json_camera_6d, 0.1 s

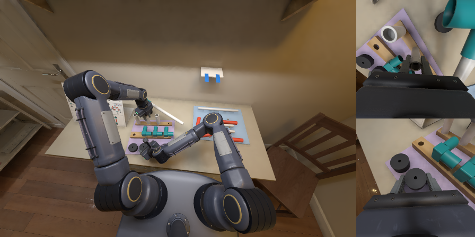R -227 191 790, -62 1 78, 59 -65 48, 57. L -222 -7 852, -1 59 81, 64 -62 45, 26. Base. Camera 780, 0 -59 -81
{"right": {"position": [-0.227, 0.191, 0.790], "rotation": [-0.516, -0.759, -0.397, 0.590, -0.651, 0.477], "gripper": 0.057}, "left": {"position": [-0.222, -0.007, 0.852], "rotation": [-0.766, -0.523, 0.375, 0.643, -0.616, 0.454], "gripper": 0.026}, "base": [0.000, 0.000, 0.000]}

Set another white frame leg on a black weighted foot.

{"right": {"position": [-0.227, 0.192, 0.790], "rotation": [-0.517, -0.758, -0.398, 0.590, -0.652, 0.476], "gripper": 0.047}, "left": {"position": [-0.223, -0.016, 0.841], "rotation": [-0.765, -0.524, 0.374, 0.643, -0.617, 0.454], "gripper": 0.018}, "base": [0.000, 0.000, 0.000]}
